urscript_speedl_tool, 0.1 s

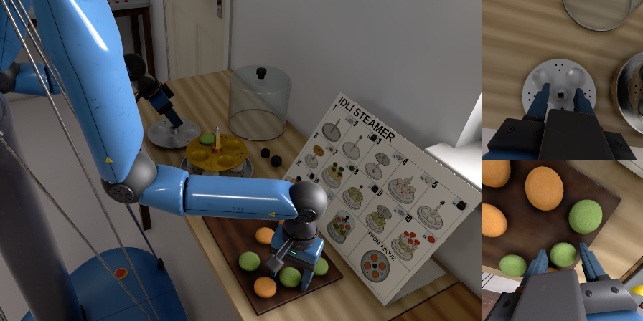R 143 717 505, 0 100 0, 89 0 -46, 60. L -176 682 1050, 44 87 23, 47 0 -88, 46. Base. Camera 744, 3 63 78, 100 -5 0

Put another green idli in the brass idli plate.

speedl(in_tool([0.000, 0.000, 0.000, 0.00, 0.00, 0.00]), a=5) # right
rq_move(150) # right
speedl(in_tool([0.000, 0.000, 0.000, 0.00, 0.00, 0.00]), a=5) # left
rq_move(130) # left
set_base([0.000, 0.000, 0.00])
